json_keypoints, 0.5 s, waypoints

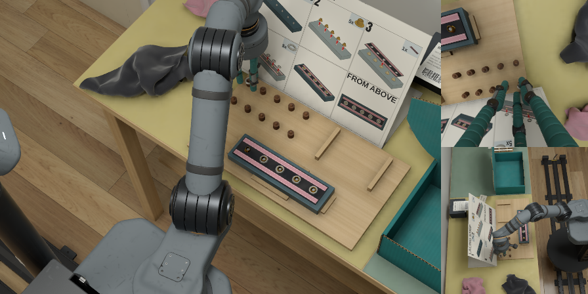R 599 216 914, -1 -1 -100, -50 86 -1, 30. Camera -179 -441 2362, 35 36 -86, 60 -79 -8
{"arm": {"points": [599.3, 217.4, 1033.9, 611.3, 194.5, 914.1, 585.9, 237.9, 913.8]}}

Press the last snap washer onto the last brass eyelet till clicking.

{"arm": {"points": [612.2, 230.4, 1020.9, 626.0, 208.2, 901.1, 600.6, 251.5, 900.7]}}
